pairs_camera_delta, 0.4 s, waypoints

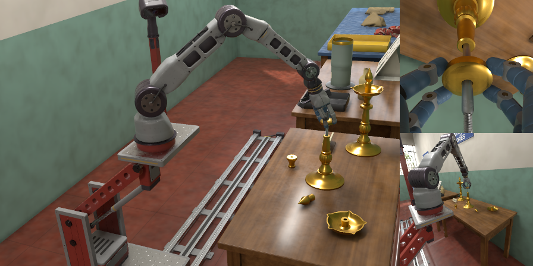R 539 -52 1993, 42 80 42, -14 -40 91, 41, tips 20 -27 146, 18 29 146, -18 28 147, -18 -26 146. Base. Camera 1844, -7 -91 -41

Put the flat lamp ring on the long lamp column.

position x=+3 y=+41 z=+18 rotation rx=+0.8 ry=+3.4 rz=-7.6 grip=-18 thumb thumb_x=-2 thumb_y=+13 thumb_z=-4 index index_x=+0 index_y=-19 index_z=-4 middle middle_x=+0 middle_y=-19 middle_z=-6 ring ring_x=+0 ring_y=+17 ring_z=-6 | base forward=+0 left=+0 turn_left=+0.0
